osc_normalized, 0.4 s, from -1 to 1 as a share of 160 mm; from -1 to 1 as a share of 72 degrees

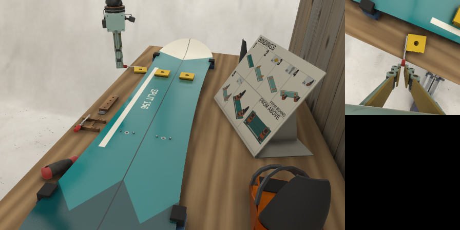R 655 -642 -5, 3 -7 -100, -96 -27 -1, 12. Base. Camera -760 -1088 483, 88 11 -46, 15 -99 7

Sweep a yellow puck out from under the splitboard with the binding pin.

[-0.359, -0.102, 0.001, 0.001, 0.005, 0.218, 1.00, 0.000, 0.000, 0.000]
